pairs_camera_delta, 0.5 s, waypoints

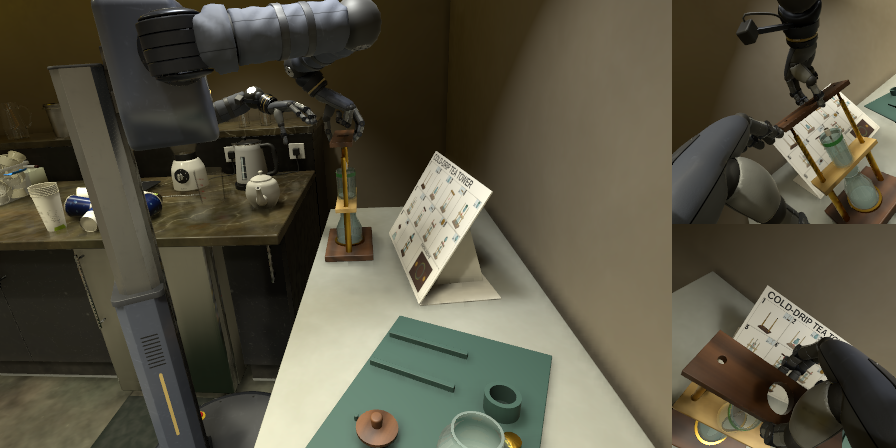R 20 -247 1119, 7 92 38, 100 -4 -9, 53, tips 15 13 124, 23 80 126, 6 80 125, -10 43 56, -22 42 51. L -126 -298 1279, 45 89 -8, -71 40 58, 96, tips 15 12 123, 21 -106 124, 4 -106 125, -13 -107 122, -28 -104 102. Camera 1383, -7 -93 -37

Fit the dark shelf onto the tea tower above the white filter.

R: position x=+2 y=+2 z=+0 rotation rx=-0.2 ry=-0.3 rz=-0.6 grip=-15 thumb thumb_x=+1 thumb_y=+22 thumb_z=-4 index index_x=-1 index_y=-12 index_z=-2 middle middle_x=+0 middle_y=-12 middle_z=-3 ring ring_x=+0 ring_y=-1 ring_z=+0 little little_x=+0 little_y=+0 little_z=+0 | L: position x=+0 y=+0 z=+0
